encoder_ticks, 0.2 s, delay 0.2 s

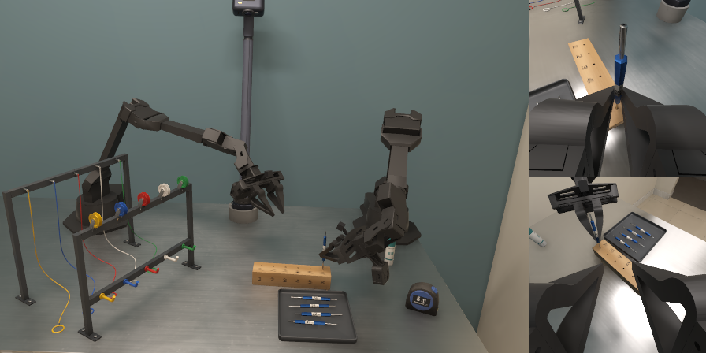R joints 73 29 71 143 -41 48, 321 104 173, 56 51 -65, 69 -72 3, 33. L joints 14 24 101 50 82 51, 383 232 84, -43 -67 -61, -84 54 -1, 6. Camera 1416 85 671, -94 -1 -34, -2 100 3
2876,2380,2860,3680,1586,2596,33,2206,2319,3198,2614,2981,2632,6

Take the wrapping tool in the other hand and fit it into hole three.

2865,2385,2852,3682,1600,2590,33,2279,2337,3106,2610,3031,2683,0
